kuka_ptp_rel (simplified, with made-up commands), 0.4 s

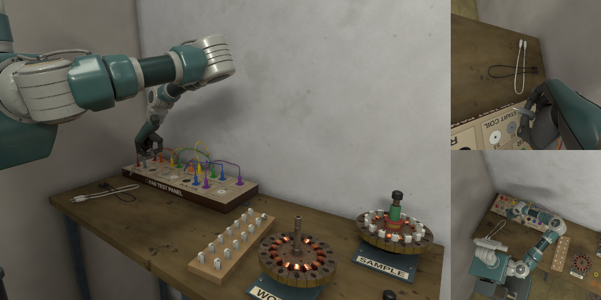R joints 101 30 -114 103 108 -44 -62, 492 25 140, 35 -6 -93, -46 86 -23, 2, tips 17 34 106, 18 57 108, 6 45 63, -10 43 56, -22 42 51. Torso joints 759. Base. Camera -244 -690 439, 84 47 -28, 48 -88 -3

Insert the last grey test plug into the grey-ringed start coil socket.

PTP_REL {A1 2.43, A2 2.43, A3 -6.22, A4 6.79, A5 -27.19, A6 15.79, A7 24.26}
GRIP(0.0)
SET_torso({t1 0.8})
